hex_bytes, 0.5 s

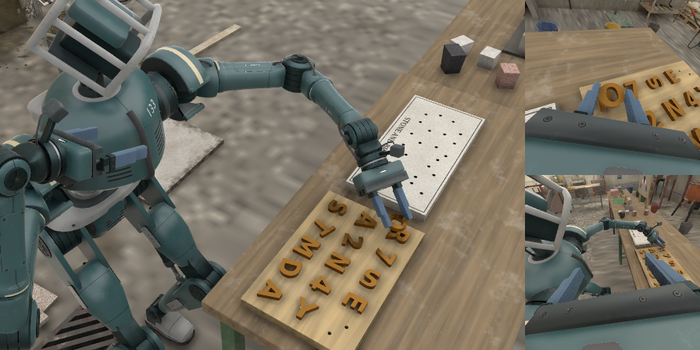R -247 646 756, 57 38 73, 82 -13 -56, 110. L 304 964 875, 36 55 -76, -90 0 -43, 44. Base. Camera 1020, 0 69 72, 100 -1 0

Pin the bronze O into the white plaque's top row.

8008008008008008000006483145728C17FF77FB19800800800
